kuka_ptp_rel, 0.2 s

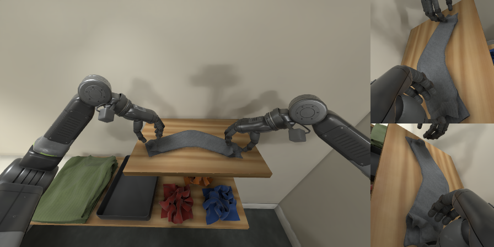R joints 64 62 -44 115 98 -73 -13, 411 -196 365, 5 10 -99, 47 87 12, 45, tips 15 17 124, 21 77 125, 4 77 125, -13 78 121, -28 79 109. L joints 68 39 -37 109 87 -93 -4, 424 126 393, 1 -2 -100, -42 91 -2, 36, tips 15 -21 124, 21 -73 125, 4 -72 126, -13 -73 121, -28 -75 109. Torso joints 394. Base. Head 0 35. Camera 80 -1 703, 81 0 -58, 0 -100 0

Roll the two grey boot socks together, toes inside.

R: PTP_REL {A1 -1.04, A2 0.34, A3 -0.20, A4 0.35, A5 -0.45, A6 0.94, A7 -0.39}
R: GRIP(45.6)
